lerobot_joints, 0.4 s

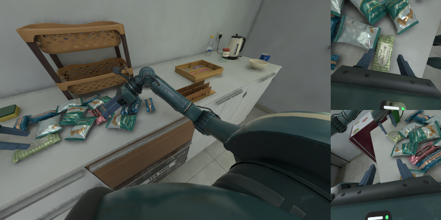R joints 48 22 -32 93 -88 78 -29, 497 -4 1057, 0 89 -46, 97 -12 -23, 60. L joints 72 51 -63 68 -76 82 -64, 570 301 986, 12 -52 -85, -98 -22 0, 67. Torso joints 412. Base. Head -30 42. Camera 102 -42 1347, 64 -37 -67, -50 -87 0
{"right_j1.pos": 48.3, "right_j2.pos": 21.9, "right_j3.pos": -32.2, "right_j4.pos": 92.7, "right_j5.pos": -87.7, "right_j6.pos": 77.8, "right_j7.pos": -29.0, "right_grip.pos": 54, "left_j1.pos": 71.7, "left_j2.pos": 51.3, "left_j3.pos": -63.3, "left_j4.pos": 68.3, "left_j5.pos": -76.3, "left_j6.pos": 82.4, "left_j7.pos": -64.1, "left_grip.pos": 61, "t1.pos": 412.3, "forward.pos": 0.0, "left.pos": 0.0, "turn_left.pos": 0.0, "pan.pos": -30.0, "tilt.pos": 42.0}

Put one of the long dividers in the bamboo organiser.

{"right_j1.pos": 48.3, "right_j2.pos": 21.9, "right_j3.pos": -32.2, "right_j4.pos": 92.7, "right_j5.pos": -87.6, "right_j6.pos": 77.8, "right_j7.pos": -29.0, "right_grip.pos": 54, "left_j1.pos": 68.6, "left_j2.pos": 50.0, "left_j3.pos": -63.9, "left_j4.pos": 66.6, "left_j5.pos": -76.9, "left_j6.pos": 79.6, "left_j7.pos": -66.9, "left_grip.pos": 61, "t1.pos": 412.3, "forward.pos": -0.1, "left.pos": 0.0, "turn_left.pos": 0.0, "pan.pos": -30.0, "tilt.pos": 42.0}
